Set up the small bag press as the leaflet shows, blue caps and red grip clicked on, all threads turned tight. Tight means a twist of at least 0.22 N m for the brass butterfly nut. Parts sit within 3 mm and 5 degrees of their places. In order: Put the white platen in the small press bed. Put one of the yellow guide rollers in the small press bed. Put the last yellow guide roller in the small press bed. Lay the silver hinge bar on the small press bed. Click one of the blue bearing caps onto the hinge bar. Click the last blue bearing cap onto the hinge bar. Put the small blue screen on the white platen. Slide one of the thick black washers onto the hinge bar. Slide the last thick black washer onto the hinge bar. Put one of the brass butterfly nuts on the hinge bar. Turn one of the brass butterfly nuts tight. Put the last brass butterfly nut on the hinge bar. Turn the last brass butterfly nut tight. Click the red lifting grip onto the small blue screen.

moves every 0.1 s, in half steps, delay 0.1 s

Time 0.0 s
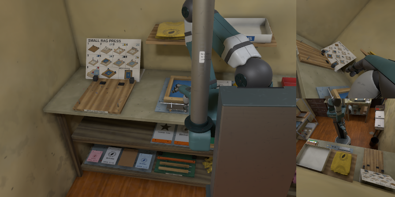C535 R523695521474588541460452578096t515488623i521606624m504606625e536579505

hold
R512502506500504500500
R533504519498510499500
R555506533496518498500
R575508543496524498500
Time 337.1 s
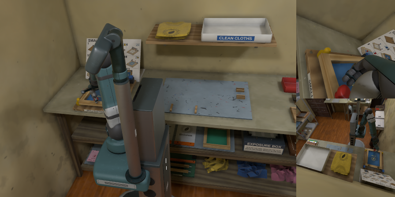C535 R398731590499600505458495591047t514516624i519578625m503577625e440621503

Rt501502500
R500496500i501499500
R500482500502500501500
R500462500505500503500
R501438498511500506500
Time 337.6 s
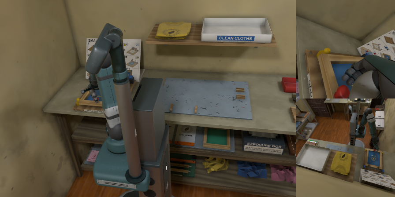C535 R398730590499600505458495591045t515517624i521577625m504577625e441621501

R502424496518500509500
R503420495521502511500
R502422496521502511500
R501430498520500510500
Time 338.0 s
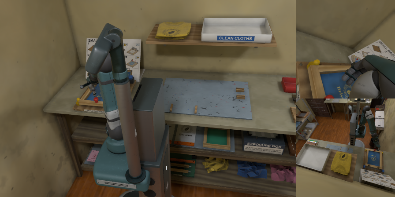C535 R398715589493598517460482590045t515517624i521577625m504577625e446619489

R501442498516500508500
R501456498512500506500
R501468498511500506500
R500482500
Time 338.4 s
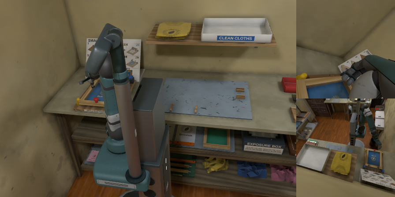C535 R398702589487595529462469587045t515517624i521577625m504577625e451620480

hold
hold
hold
hold
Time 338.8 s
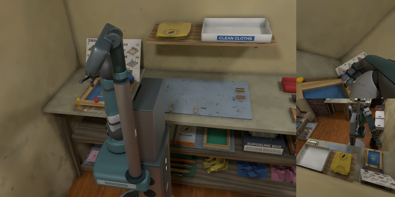C535 R398700589486594531462466586045t515517624i521577625m504577625e451620478

hold
hold
hold
hold
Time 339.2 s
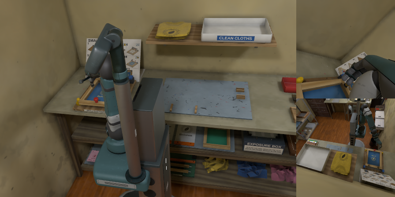C535 R398700589486594531462466586045t515517624i521577625m504577625e451620478

hold
hold
hold
hold
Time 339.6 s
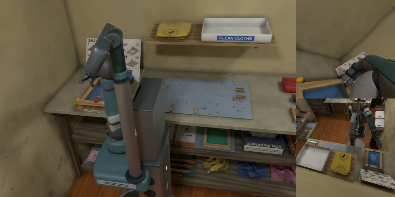C535 R398700589486594531462466586045t515517624i521577625m504577625e451620478

done
